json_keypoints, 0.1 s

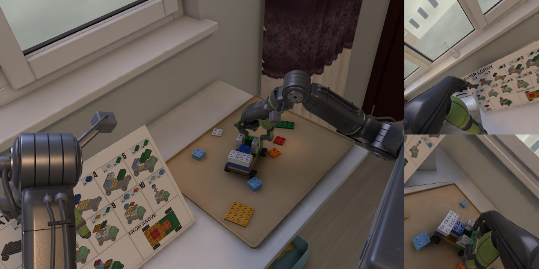R 457 -308 104, -1 1 -100, 100 8 -1, 21, tips 17 22 107, 17 72 108, 7 43 74, -9 40 65, -22 39 59. L 532 248 366, 0 0 -100, -100 0 0, 96, tips 15 12 123, 21 -106 124, 4 -106 125, -13 -107 122, -28 -104 102. Base. Camera 116 385 835, 45 -59 -67, -84 -53 -9
{"right": {"points": [457.7, -308.4, 223.6, 436.0, -309.3, 103.8, 477.1, -306.1, 103.5], "thumb": [17.0, 21.5, 107.1], "index": [16.6, 72.2, 108.1], "middle": [6.6, 43.3, 73.9], "ring": [-9.5, 40.3, 64.7], "little": [-21.7, 39.1, 59.1]}, "left": {"points": [532.7, 248.3, 485.8, 474.4, 248.2, 366.0, 590.4, 248.3, 365.7], "thumb": [15.1, 12.0, 123.1], "index": [21.1, -105.6, 124.2], "middle": [4.0, -106.2, 125.3], "ring": [-12.5, -106.9, 121.5], "little": [-28.1, -104.4, 102.2]}, "base": [0.0, 0.0, 0.000]}

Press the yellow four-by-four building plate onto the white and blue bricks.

{"right": {"points": [452.1, -288.2, 222.6, 424.9, -292.4, 102.8, 476.6, -283.0, 102.3], "thumb": [15.9, 13.8, 109.4], "index": [15.5, 79.8, 110.4], "middle": [6.6, 43.3, 74.0], "ring": [-9.5, 40.3, 65.8], "little": [-21.5, 39.1, 58.4]}, "left": {"points": [532.5, 248.4, 485.8, 474.4, 248.3, 365.9, 590.4, 248.3, 365.7]}, "base": [0.1, 0.0, 0.000]}
